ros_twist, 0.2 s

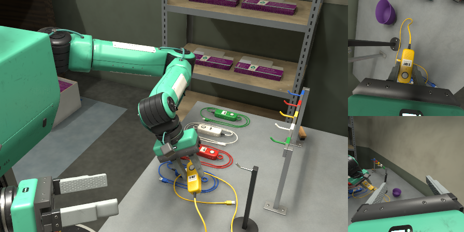R 533 -243 409, 78 62 -7, 58 -69 43, 110. L 573 102 151, 46 2 -89, -87 -18 -46, 34. Camera 758 -552 805, -28 77 -57, 94 35 1

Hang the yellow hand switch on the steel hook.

right_twist: {linear: {x: 0.000, y: 0.000, z: 0.000}, angular: {x: 0.00, y: 0.00, z: 0.00}}
right_gripper: {position: 0.110}
left_twist: {linear: {x: 0.009, y: 0.001, z: 0.039}, angular: {x: 0.33, y: -0.04, z: -0.65}}
left_gripper: {position: 0.000}
